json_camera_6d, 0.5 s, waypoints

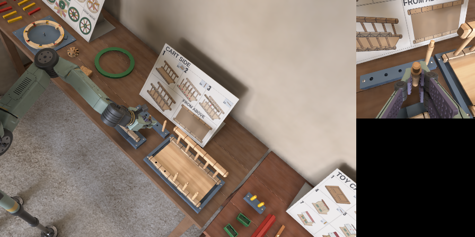R -125 16 1283, 48 12 87, 49 79 -38, 10. Base. Camera 1213, 17 -50 -85
{"arm": {"position": [-0.125, 0.016, 1.283], "rotation": [0.729, -0.606, -0.317, 0.490, 0.786, -0.377], "gripper": 0.010}, "base": [0.000, 0.000, 0.000]}

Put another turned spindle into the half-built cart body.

{"arm": {"position": [-0.059, 0.158, 1.200], "rotation": [0.732, -0.605, -0.312, 0.491, 0.787, -0.375], "gripper": 0.000}, "base": [0.000, 0.000, 0.000]}
